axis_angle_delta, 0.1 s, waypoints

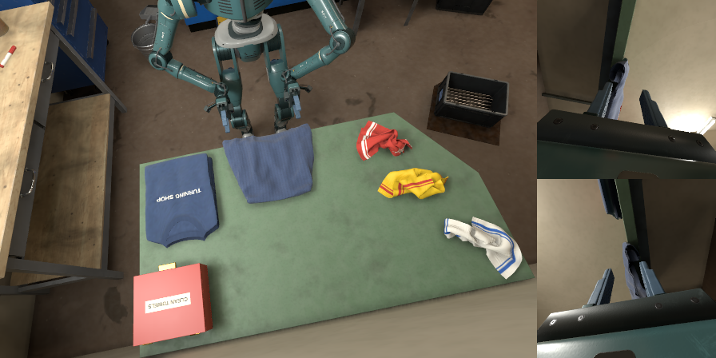R 409 -174 808, 100 -1 0, 0 -2 -100, 45. L 413 157 816, 100 0 0, 0 2 100, 47. Base. Camera 1139 -28 1843, -39 0 -92, 18 98 -8

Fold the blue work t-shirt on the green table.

right position: 0.6 -0.3 -0.4; rotation: -0.53 0.38 0.76 0.1
left position: 0.7 0.4 -0.6; rotation: -0.92 -0.05 0.39 0.3
base: 0.0 0.0 0.0
